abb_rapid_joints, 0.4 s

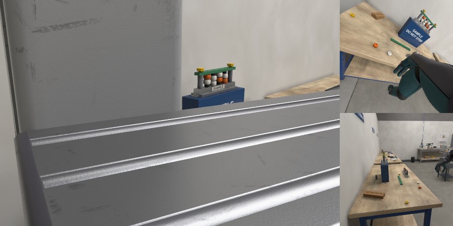R joints 81 94 33 36 -84 -76, 242 -503 154, 0 0 -100, 100 -9 0, 36, tips 15 22 122, 21 73 123, 4 73 123, -13 73 120, -28 76 108. Torso joints 670. Base. Camera -270 211 526, 86 -43 -27, -45 -89 0
MoveAbsJ [80.5,93.9,32.8,35.5,-84.3,-75.8], vmax, fine, tool0;
g_MoveTo 35.9;
Set_thumb [14.9,22.3,122.2];
Set_index [20.9,73.4,122.8];
Set_middle [4.0,73.0,123.1];
Set_ring [-12.5,73.2,119.8];
Set_little [-27.7,75.6,107.5];
Set_torso [669.8];
Set_base [0.0,0.0,0.0];

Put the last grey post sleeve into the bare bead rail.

MoveAbsJ [80.5,94.0,32.2,35.5,-84.2,-75.8], vmax, fine, tool0;
g_MoveTo 35.4;
Set_thumb [15.1,22.4,122.3];
Set_index [20.9,72.9,122.8];
Set_ring [-12.6,73.1,119.8];
Set_little [-27.6,75.6,108.0];
Set_base [63.2,42.6,-4.9];
